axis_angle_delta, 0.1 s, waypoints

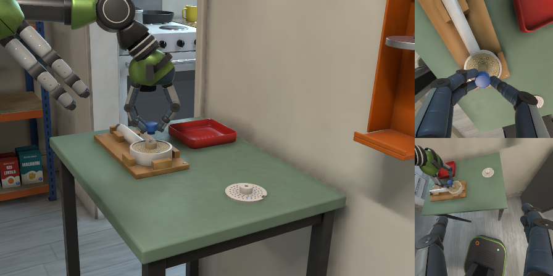R 404 -55 1105, 57 29 -77, 31 -94 -13, 126, tips 0 -75 146, 12 74 147, -12 74 147. L 574 216 939, 0 0 -100, 97 -23 0, 18, tips 0 17 145, 12 -18 146, -12 -17 146. Base. Camera 440 -747 1256, 24 91 -33, 97 -24 3

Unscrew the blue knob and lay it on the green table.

right position: 0.0 0.0 0.0; rotation: -0.76 -0.65 0.00 0.4
left position: 0.6 -5.8 -0.2; rotation: 0.00 0.01 -1.00 9.6; gripper: 0.3; thumb: 0.0 -1.3 -0.5; index: 0.0 1.1 -0.3; middle: 0.0 1.1 -0.4
base: 0.0 0.0 0.0
